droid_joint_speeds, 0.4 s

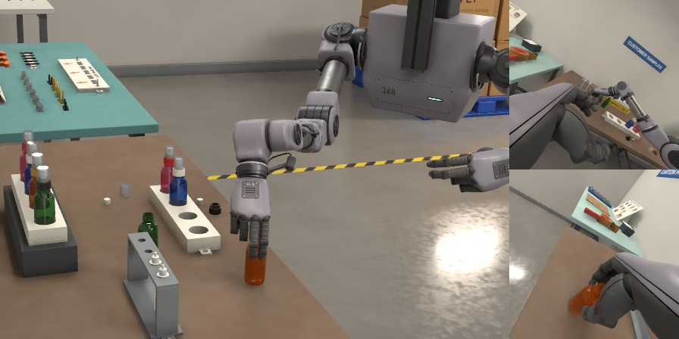R joints 62 -13 45 7 -73 -20, 746 -86 83, 0 0 -100, 87 50 0, 35, tips 15 21 124, 23 71 125, 5 71 125, -11 40 64, -27 38 58. L joints 25 42 115 100 -71 45, 501 203 251, -26 -90 -34, -96 27 0, 62, tips 15 -8 124, 24 -86 126, 5 -85 125, -11 -40 66, -27 -37 59. Torso joints 388. Base. Camera 2047 565 787, -83 -43 -35, -47 88 5

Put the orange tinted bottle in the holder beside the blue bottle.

[0.10, -0.01, 0.11, 0.00, -0.20, 0.05, 0.79, 0.001, 0.001, 0.002, 0.000, -0.004, -0.001, 0.000, -0.003, -0.001, 0.000, 0.000, -0.011, 0.000, 0.000, -0.006, 0.00, 0.00, 0.00, 0.00, 0.00, 0.00, 0.35, 0.000, 0.000, 0.000, 0.000, 0.000, 0.000, 0.000, 0.000, 0.000, 0.000, 0.000, 0.000, 0.000, 0.000, 0.000, 0.000, 0.000, 0.000, 0.000]
